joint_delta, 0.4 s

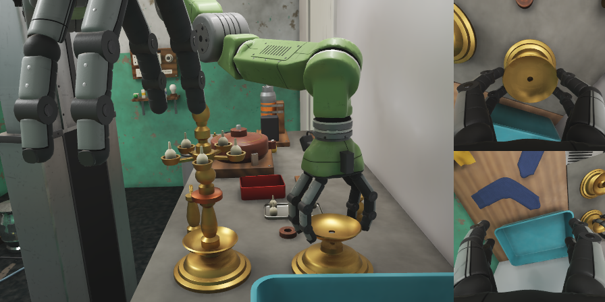R joints 46 -8 94 31 110 159 -26, 385 -513 342, 0 0 -100, 0 100 0, 126, tips 18 -74 147, 18 74 147, -18 74 147, -18 -74 147. L joints -38 28 19 40 147 104 41, 499 -128 83, 0 0 -100, 81 58 0, 84, tips 19 51 147, 18 -49 147, -18 -47 147, -18 51 147. Torso joints 825. Base. Camera 540 -766 391, -31 91 -27, 95 31 -6

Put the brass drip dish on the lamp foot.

R500499500500500500500500 L500513480488512474512485t500494501i500514500m500512500r500484500 B500500500
